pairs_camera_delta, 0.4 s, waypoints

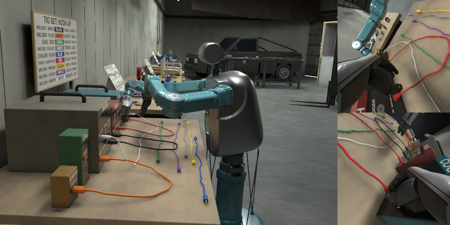R -275 33 2044, -23 95 21, -3 20 -98, 10, tips 20 34 124, 24 59 125, 6 58 125. L -146 6 1824, -34 93 17, 8 21 -98, 29, tips 14 -25 124, 24 -69 126, 7 -69 125. Base. Camera 1324, 3 -98 -21

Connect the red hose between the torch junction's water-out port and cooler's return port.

R: position x=-1 y=-1 z=+1 rotation rx=-0.1 ry=+0.6 rz=-2.1 grip=-10 thumb thumb_x=-1 thumb_y=+26 thumb_z=-11 index index_x=-2 index_y=-12 index_z=-4 middle middle_x=-1 middle_y=-13 middle_z=-6 | L: position x=-2 y=+1 z=+0 rotation rx=+0.0 ry=+0.0 rz=-0.1 grip=+1 thumb thumb_x=+0 thumb_y=+0 thumb_z=+0 index index_x=+0 index_y=+0 index_z=+0 middle middle_x=+0 middle_y=+0 middle_z=+0 | base forward=+0 left=+0 turn_left=+0.0
